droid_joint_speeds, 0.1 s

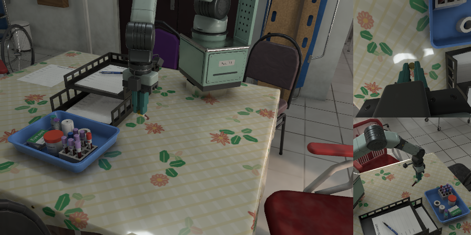R joints -22 56 29 86 -35 45 20, 431 330 885, 2 1 -100, 70 -72 1, 13. Camera 663 1093 1316, -37 -78 -50, -92 40 5

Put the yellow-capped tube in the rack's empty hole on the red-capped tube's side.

[0.17, -0.23, -0.06, 0.22, -0.14, -0.71, 0.06, 1.00]
